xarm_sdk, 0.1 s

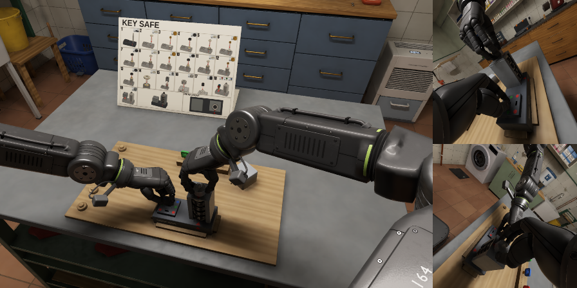R 451 -43 141, 0 -2 -100, -1 100 -2, 19, tips 12 24 104, 21 56 105, 5 56 105, -8 34 53, -17 33 48. L 452 42 58, -2 -32 -95, -48 84 -27, 0, tips 12 -40 101, 14 -47 105, 5 -37 58, -8 -34 51, -18 -34 46. Base. Camera 82 -174 638, 70 18 -69, 24 -97 -1
right.set_servo_cartesian([451.3, -43.4, 141.3, -179.1, 0.1, -179.3])
right.set_gripper_position(204)
right.move_thumb(12.2, 24.1, 103.6)
right.move_index(20.6, 55.7, 105.1)
right.move_middle(4.7, 56.4, 104.8)
right.move_ring(-8.1, 33.9, 52.6)
right.move_little(-17.4, 33.0, 47.6)
left.set_servo_cartesian([451.9, 41.9, 58.5, -164.2, -9.6, -153.0])
left.set_gripper_position(0)
left.move_thumb(11.8, -40.1, 101.0)
left.move_index(13.6, -47.3, 104.8)
left.move_middle(5.4, -36.6, 57.6)
left.move_ring(-8.3, -34.4, 50.7)
left.move_little(-17.6, -34.1, 46.1)
base.move(0.0, 0.0, 0.0)

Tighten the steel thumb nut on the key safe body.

right.set_servo_cartesian([451.4, -43.3, 141.8, -180.2, 0.2, -206.8])
right.set_gripper_position(48)
right.move_thumb(15.1, 38.1, 99.6)
right.move_index(19.1, 47.5, 103.0)
right.move_middle(4.5, 47.3, 101.5)
right.move_ring(-8.1, 33.9, 50.6)
right.move_little(-17.4, 33.0, 45.6)
left.set_servo_cartesian([452.4, 42.7, 52.8, -164.7, -9.7, -152.9])
left.move_thumb(13.3, -38.7, 102.0)
left.move_index(14.4, -40.9, 102.7)
left.move_middle(5.4, -36.6, 57.7)
left.move_ring(-8.5, -35.2, 50.0)
left.move_little(-17.3, -34.2, 46.2)
base.move(-0.2, 0.1, 0.0)
